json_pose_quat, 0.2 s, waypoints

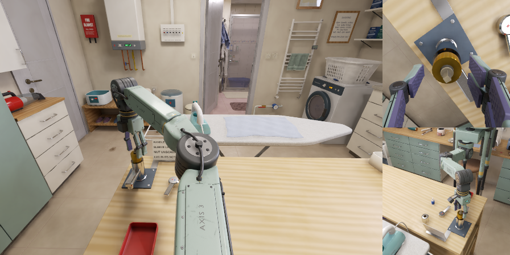R 830 235 150, 0 0 -100, -55 -83 0, 62. Camera 248 2 546, 89 2 -45, 2 -100 0
{"arm": {"position": [0.830, 0.235, 0.150], "rotation": [0.000, 0.957, -0.289, 0.000], "gripper": 0.062}}

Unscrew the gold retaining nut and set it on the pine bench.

{"arm": {"position": [0.830, 0.235, 0.136]}}
